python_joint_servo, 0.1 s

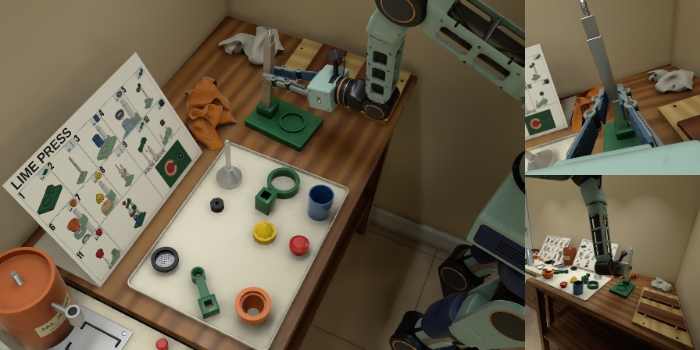R joints -10 64 -16 116 -7 -77 15, 680 -1 156, 97 11 -23, 12 -99 0, 20. Torso joints 416. Base. Camera 34 836 1100, 39 -48 -78, -77 -64 1
arm.servo_j([-0.183, 1.119, -0.283, 2.023, -0.117, -1.347, 0.259])
arm.gripper.move(0.020)
torso.move(0.416)
base.move(0.000, 0.000, 0.000)

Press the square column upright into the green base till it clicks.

arm.servo_j([-0.183, 1.113, -0.283, 2.028, -0.118, -1.348, 0.259])
arm.gripper.move(0.009)
